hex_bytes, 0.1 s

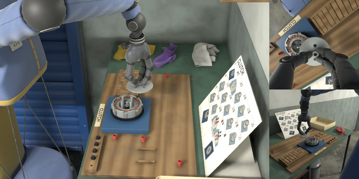R -6 846 1330, 2 100 0, 72 -1 70, 9, tips 0 -16 175, 15 16 177, -15 16 177. Base. Camera 1805, -2 56 83, 100 3 0

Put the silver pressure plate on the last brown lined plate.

7F271280F801800854FFF800800800800800800800800800800800800
